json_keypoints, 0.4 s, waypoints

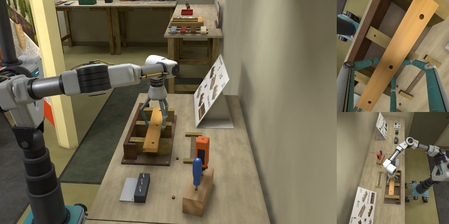R 588 37 98, 0 0 -100, 100 -4 0, 63, tips 0 -47 199, 28 18 199, -28 18 199. Base. Camera 699 -1232 815, -5 89 -45, 100 4 -2
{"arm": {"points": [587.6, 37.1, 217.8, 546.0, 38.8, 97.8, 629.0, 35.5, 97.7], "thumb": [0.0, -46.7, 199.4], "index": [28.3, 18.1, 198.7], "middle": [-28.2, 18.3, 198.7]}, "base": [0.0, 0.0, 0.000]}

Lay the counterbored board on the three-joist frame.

{"arm": {"points": [587.0, 37.3, 237.8, 553.0, 40.9, 117.9, 620.4, 34.1, 117.7], "thumb": [0.0, -25.1, 196.3], "index": [26.1, 2.5, 196.6], "middle": [-26.1, 2.7, 196.7]}}
